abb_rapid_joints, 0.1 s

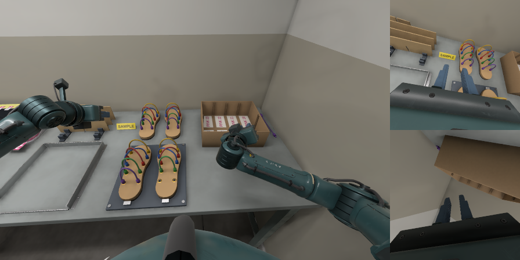R joints 41 33 -64 110 -26 -100 46, 545 -229 164, 81 -53 -24, 31 74 -59, 21. L joints 49 60 -46 109 43 -59 -137, 591 306 216, 80 -7 -60, -5 -100 5, 31. Torso joints 444. Base. Camera 113 -6 540, 75 -5 -66, -7 -100 0
T_ROB_R: MoveAbsJ [41.0,32.8,-63.6,110.2,-26.1,-99.7,45.9], vmax, fine, tool0;
T_ROB_R: g_MoveTo 20.7;
T_ROB_L: MoveAbsJ [49.2,60.3,-45.9,108.7,42.6,-58.9,-136.7], vmax, fine, tool0;
T_ROB_L: g_MoveTo 30.5;
Set_torso [444.5];
Set_base [0.0,0.0,0.0];

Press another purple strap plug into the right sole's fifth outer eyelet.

T_ROB_R: MoveAbsJ [39.2,31.6,-52.8,106.2,-20.2,-97.9,57.7], vmax, fine, tool0;
T_ROB_L: MoveAbsJ [49.3,60.3,-45.9,108.7,42.6,-59.0,-136.7], vmax, fine, tool0;
Set_base [0.0,0.2,0.0];
